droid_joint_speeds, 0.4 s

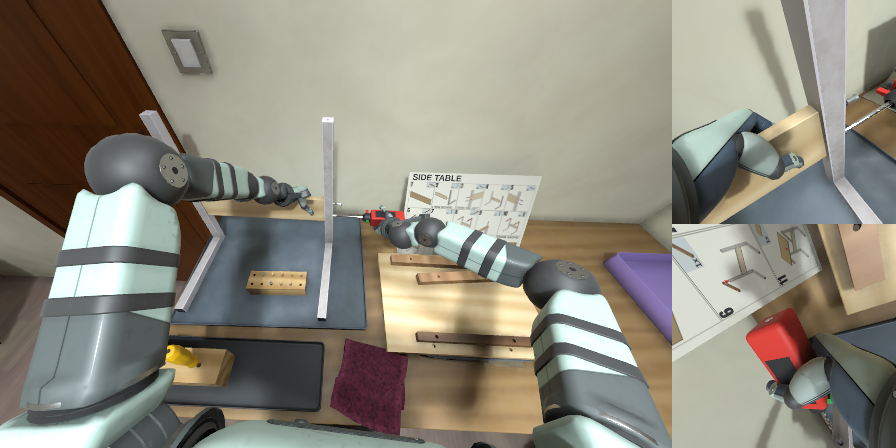R joints 81 31 84 87 29 37 112, 696 -81 158, 97 25 0, -1 1 -100, 14, tips 11 22 102, 14 51 104, 2 47 103, -11 56 100. L joints 125 9 4 84 -16 -3 9, 664 147 182, 1 -46 -89, -100 -3 1, 9, tips 12 -22 105, 17 -44 105, 3 -43 105, -9 -44 102. Torso joints 707. Base. Head 6 48. Camera 161 25 698, 65 6 -76, 10 -100 1

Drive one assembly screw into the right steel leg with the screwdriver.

[0.00, -0.04, 0.01, 0.00, 0.03, 0.03, 0.03, 1.00, 0.000, 0.000, 0.000, 0.000, 0.000, 0.000, 0.000, 0.000, 0.000, 0.000, 0.000, 0.000, 0.00, -0.01, 0.00, 0.00, 0.00, 0.00, 0.01, 1.00, 0.000, 0.000, 0.000, 0.000, 0.000, 0.000, 0.000, 0.000, 0.000, 0.000, 0.000, 0.000, 0.000, 0.000, 0.000, 0.000, 0.00, 0.00]
